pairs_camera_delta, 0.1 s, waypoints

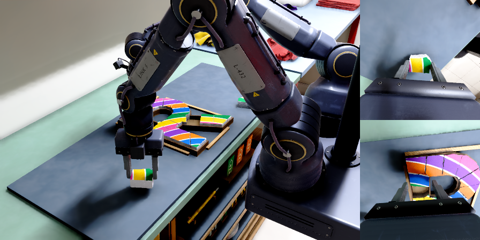R -126 -23 1197, 0 85 53, 56 -43 71, 64. L -96 135 945, 1 85 52, 100 3 -6, 55. Base. Camera 675, -1 -85 -52

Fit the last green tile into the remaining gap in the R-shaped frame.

R: position x=+15 y=-11 z=+0 rotation rx=+0.0 ry=+0.0 rz=-0.7 grip=+3 | L: position x=+6 y=-28 z=-1 rotation rx=+0.0 ry=-0.3 rz=-0.1 grip=-4 | base forward=+0 left=+1 turn_left=+0.0
